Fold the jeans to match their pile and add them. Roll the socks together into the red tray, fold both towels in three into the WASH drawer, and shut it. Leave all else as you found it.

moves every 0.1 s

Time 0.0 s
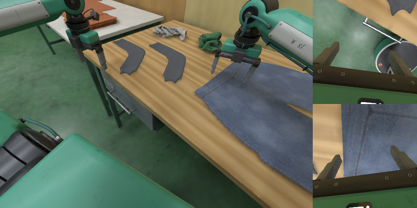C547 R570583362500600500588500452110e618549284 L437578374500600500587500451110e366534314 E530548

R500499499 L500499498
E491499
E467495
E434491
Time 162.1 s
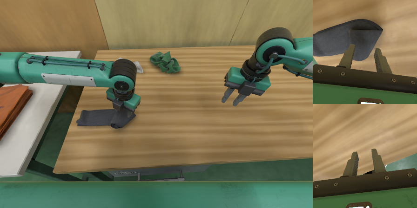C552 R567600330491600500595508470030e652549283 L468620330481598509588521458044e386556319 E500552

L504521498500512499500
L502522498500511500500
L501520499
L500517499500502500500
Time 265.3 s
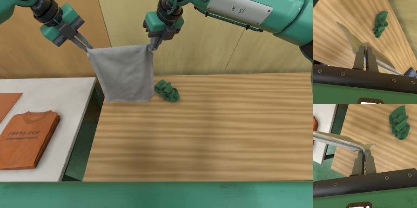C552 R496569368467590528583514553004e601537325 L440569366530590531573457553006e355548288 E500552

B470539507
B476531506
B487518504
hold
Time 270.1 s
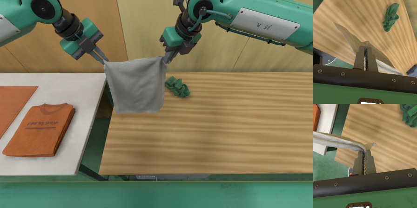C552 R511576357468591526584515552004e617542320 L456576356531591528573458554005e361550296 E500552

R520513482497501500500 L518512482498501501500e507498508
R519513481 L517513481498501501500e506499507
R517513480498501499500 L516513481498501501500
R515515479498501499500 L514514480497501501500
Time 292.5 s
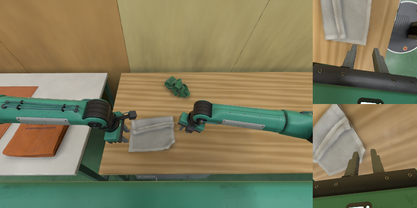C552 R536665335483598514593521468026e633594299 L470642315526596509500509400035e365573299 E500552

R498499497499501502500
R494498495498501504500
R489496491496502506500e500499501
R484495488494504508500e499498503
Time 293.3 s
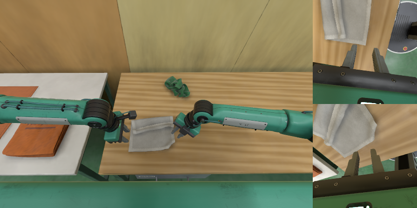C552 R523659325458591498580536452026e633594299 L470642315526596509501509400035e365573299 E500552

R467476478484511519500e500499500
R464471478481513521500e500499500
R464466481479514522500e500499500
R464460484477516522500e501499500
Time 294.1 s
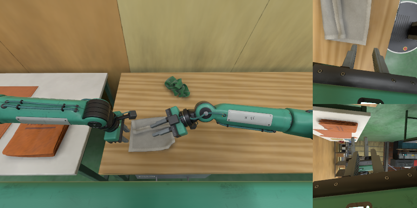C552 R495625315409539485521513403026e634592299 L470642315526596509501509400035e365573299 E500552

R481448514465524521500e501500499
R487453522464525520500e501501498
R494458528463526519500e501501497
R500466533461527517500
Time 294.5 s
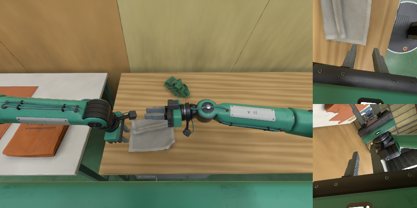C552 R490607325401510508489461408026e635591299 L470643315526596509501509400035e365573299 E500552

R505476536459528515500
R510487536459527513500
R514497535458527512500e501502499
R518507532458527510500e500503498
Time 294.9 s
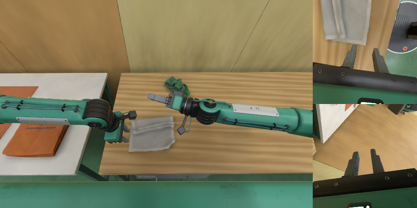C552 R495603341409509541472414457026e636590298 L470642315526596509501509400035e365573299 E500552

R520517525459526507500e500502499
R522525518459525505500e500499500
R523532509460524503500e500500501
R524535501461523501500e500499501
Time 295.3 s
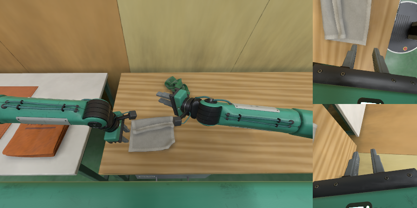C552 R504614348426535558474406523026e636591298 L470642315526596509501509400035e365573299 E500552

R523536493463521499500e499498502
R523535485464520497500e499498502
R523534478466518495500e499499502
R522530473469516494500e499499502
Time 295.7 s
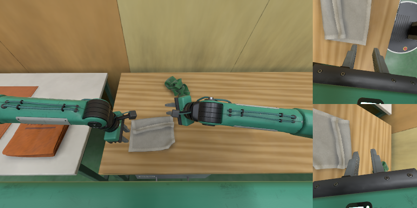C552 R514629341445567550483432572026e636590298 L470642315526596509501509400035e365573299 E500552

R521526470471514493500e499498502
R520522468474512492500
R519518468476511492500
R517515468479509492500
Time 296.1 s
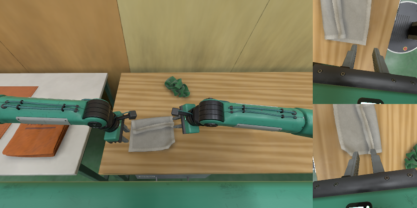C552 R522638330459585532491461592026e636590298 L470642315526596509501509400035e365573299 E500552

R515510471482507493500
R513507474484506493500
R512505478487505494500
R509503482490503495500
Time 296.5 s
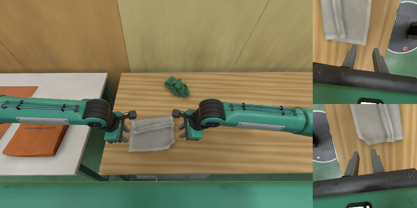C552 R528642318471595513498486599026e636589298 L470642315526596509501509400035e365573299 E500552

R507502486493502497500e499502499
R504501491496502498500e499504499
R502500495498501499500
hold
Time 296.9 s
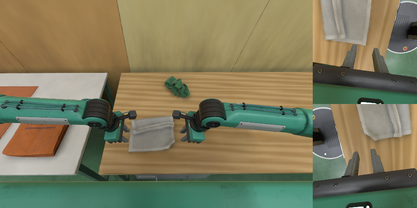C552 R530642315474596508499491600026e636590298 L470642315526596509501509400035e365573299 E500552

hold
hold
B501502500
B507508499
B515517498
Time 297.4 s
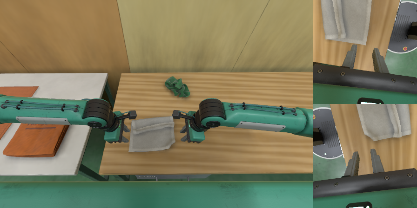C552 R529642316474596508499491600026e635590299 L469642315526596509501509400035e364573300 E500552

B519520498
B514515499
hold
hold
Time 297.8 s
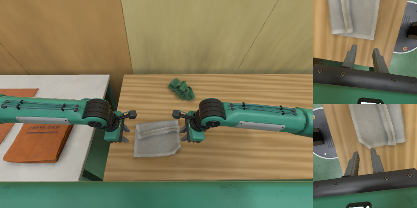C552 R530642315474596507499492600026e638589296 L471643314526596508501508400035e367573297 E500552

hold
hold
hold
hold
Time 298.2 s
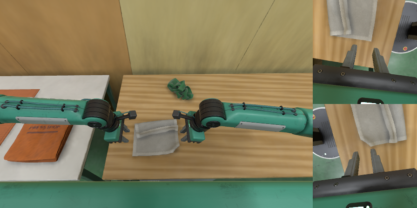C551 R529642316474596508499491600026e635590299 L469642315526596509501509400035e364573300 E500552

hold
hold
hold
hold
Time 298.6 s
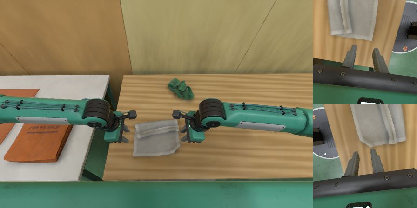C552 R530642315474596508499491600026e636590298 L470642315526596509501509400035e365573299 E500552

hold
R500504500e500504501 L500504500e500504501
R500511499e500512501 L500511499e500512500
R500518499e499520500 L500519499e500520500
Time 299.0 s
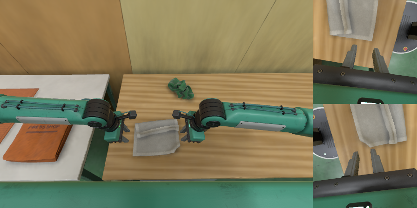C552 R530642316474596508499491600026e636589298 L470642315526596509501509400035e365573299 E500552

R500524499e499524499 L500524499e501524500
R500528499e499525499 L500527499e501525500
R500524499e499522500 L500524499e501523500
R500519499e500520501 L500520499e500520500
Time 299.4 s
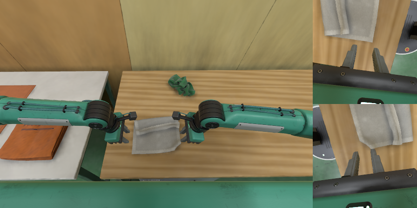C552 R530644315474596508499492600026e636591298 L470644315526596509501509400035e365574299 E500552

R500520499e500521501 L500520499e500521501
R500521499e500522501 L500520499e500522500
R500521499e499523500 L500521499e500523500
R500517499e500520501 L500517499e500519501
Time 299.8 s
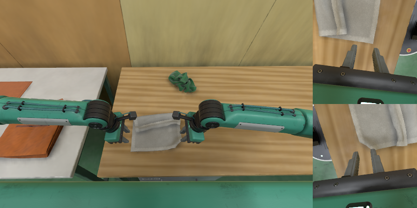C552 R530643316474596508499491600026e636591298 L470644315526596509501509400035e365575299 E500552

R500511499e500515502 L500511499e500514501
hold
hold
hold
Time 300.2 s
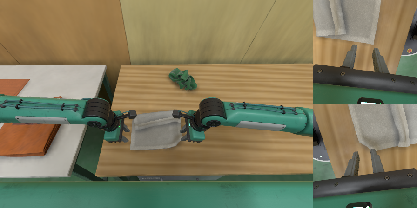C552 R530641316474596508499491600026e636589298 L470642315526596509501509400035e365573299 E500552

hold
hold
R495508499500499500510 L502508498
R491517499500497500500 L504517497
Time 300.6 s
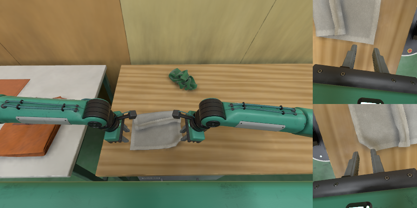C552 R529643316474596508499491600034e635590299 L470643315526596509501509400035e365574299 E500552

R486525498499496500500 L507525495499500500500
R484530499499496500500 L508529495
R483533499500495500500 L508532494499500500500
R483531499500495500500 L508531495
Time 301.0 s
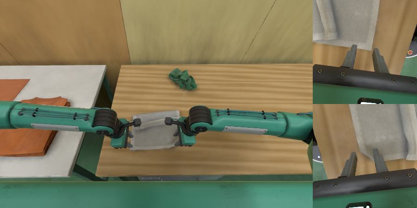C552 R523655315473596505492493599036e629598301 L473655313526596507501508400035e369581301 E500552

R486525498 L507525495500499500500
R491517498500498500500 L505517496
R496508499 L502509498500500500500
R499502499500499500500
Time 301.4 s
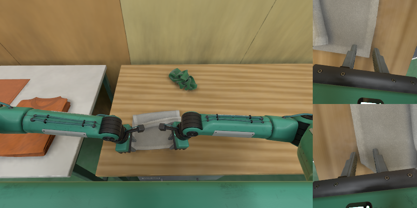C552 R518663315473596504488493599036e625602302 L475663312526596507501507400035e371587301 E500552

hold
R500499499
hold
hold
R500504499 L500504499
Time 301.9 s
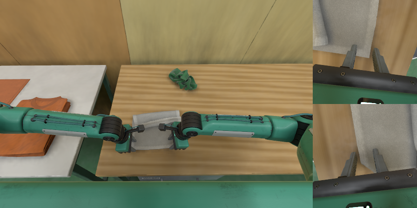C552 R518663315473596504488493599036e625602302 L475663312526596507501507400035e371587302 E500552

R500509499 L500509499
R500512499 L500512499e503503501
R501511500 L500510499
L500506499
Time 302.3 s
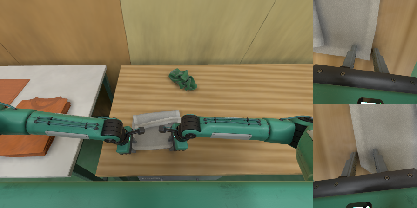C552 R518668315473596503488493599036e624604301 L475668312526596507501507400035e372588302 E500552

R500502499
hold
hold
R500502503503500500484 L500503502503500500490
R500502506505500500500 L500503506505500500490
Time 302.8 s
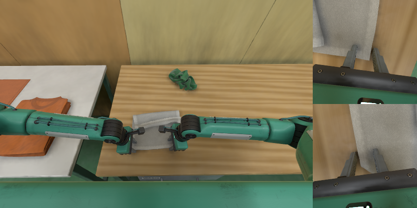C551 R518668316473596505488491599027e624604302 L475667313526596509501509400027e372589302 E500552

R499502506505500500500 L500503507505500500486
R499502504
L500503504501499500497
hold
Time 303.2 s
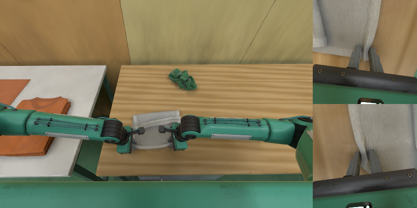C551 R518668317473596507488489599021e624605302 L475667314526596511501511401020e372589302 E500552

L500503503
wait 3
R500500500500500500500 L500500500500500500500
hold
hold
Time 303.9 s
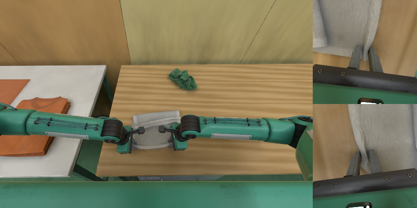C552 R518668317474596507488490599020e624604301 L475667314526596510501510401018e372589302 E500552

hold
hold
R500500501503500501490 L500500501503500500491
R499500504506500501490 L500500503506500500491
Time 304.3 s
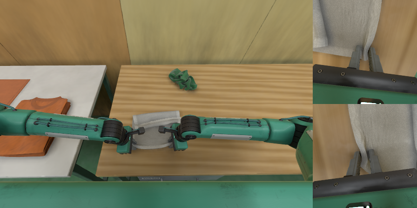C552 R518667317473596508488488599019e625605301 L475667314526596512501512401018e372589301 E500552

R499500506507500501490 L500501504507500500491
R499500506507500501494 L500501504506500500495
R500501504505500501494 L500501504504500500495
R500501501 L500501502
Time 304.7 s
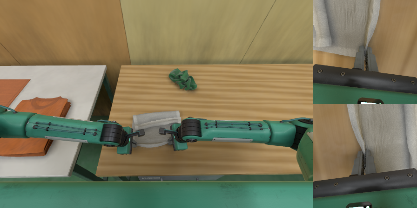C551 R518667319472594517488479597005e625605300 L475667316526595520501520402005e372590301 E500552

hold
hold
R500501500500500500490
hold
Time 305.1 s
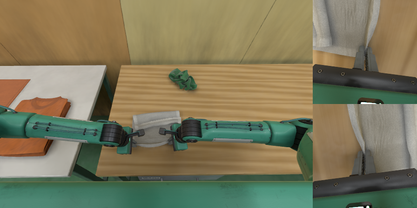C552 R518667319471594517488478597004e625605300 L475667316526595520501520402005e372590301 E500552

hold
R500491502500502500500 L500492503501500500500
R500480505501504500500 L500481506502500500500
R500470508502506500500 L500470509502500500500
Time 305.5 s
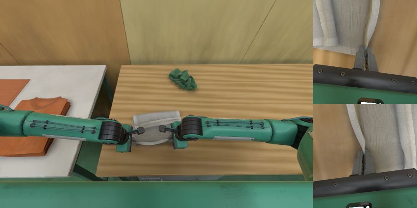C552 R518662321472594519492478597004e625604300 L475662317526594521501522402005e371589300 E500552

R501464509502507500500 L500463512502500500500
R500462512502505500500 L500462514502500500500
R500462514501503500500 L500462516e497475507
R500463517501502500500 L500463518e499474508
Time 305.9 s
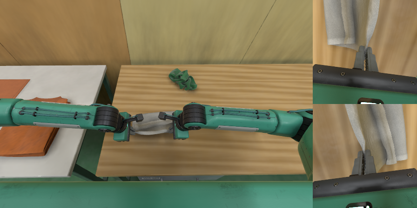C552 R518647326474594523498476597004e625599304 L475647324526594523501524403005e370580303 E500552

R500465518 L500465520e500476507
R500465520 L500465522
R500466521 L500466522
R500466523 L500467523
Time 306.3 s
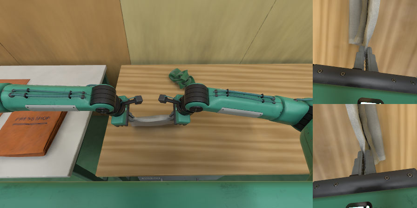C552 R518634334474594523498475597004e624591309 L475634332526594523501524403005e369570305 E500552

R500467523e496479512 L501467524501499500500
R500468524e495478512 L501467525
R500468524 L500468525
R500470524 L499470525
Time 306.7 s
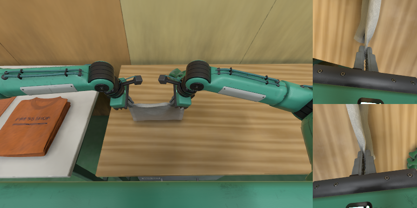C552 R517621344474594523498475597004e622583314 L475621342525594524502524403005e371563307 E500552

R500469525 L500470526
R500470526 L501469527
R500470527 L500470528
R500471527e495492507 L500471528e508485507
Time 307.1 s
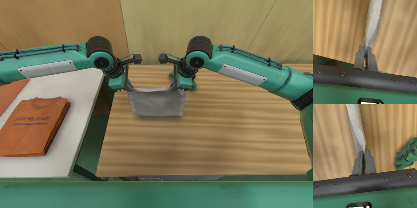C552 R517607357474594523498475597004e619576318 L474607355525594524502524403005e373557309 E500552

R500471527e490485510 L500472528e509485508
R500473527 L500472528
R500472528 L500472529
R500472529 L500472529
